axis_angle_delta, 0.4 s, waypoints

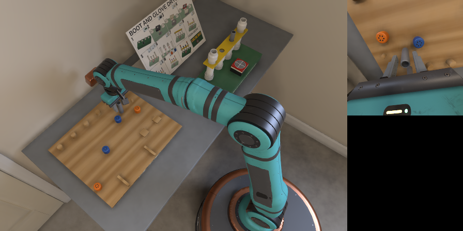R 763 270 62, 0 0 -100, -27 96 0, 39. Base. Camera 156 432 989, 40 -30 -87, -60 -80 0

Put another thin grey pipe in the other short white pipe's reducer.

position: 0.0 0.0 -0.1; gripper: 1.3
base: 0.0 0.0 0.0
